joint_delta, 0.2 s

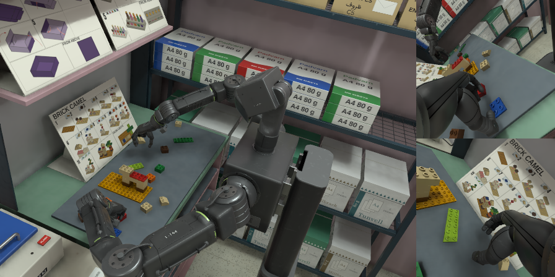R joints 100 52 -116 101 67 -41 43, 577 -206 96, 0 0 -100, 94 33 0, 44, tips 13 11 105, 20 68 106, 6 67 105, -8 34 56, -18 33 50. L joints 68 63 -82 106 108 -59 -59, 441 198 56, 0 0 -100, 1 100 0, 26, tips 13 -13 91, 13 -66 91, 5 -36 62, -9 -34 55, -17 -33 50. Torso joints 742. Base. Camera -49 920 1024, 24 -80 -56, -92 -38 14

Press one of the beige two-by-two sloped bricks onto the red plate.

R502490492482436454640501t500500500i500500500m500500500r500499500l500500500 L502501501502501498502501t500500500i500500500m500500499r500501500l500500500 T497 B500500500
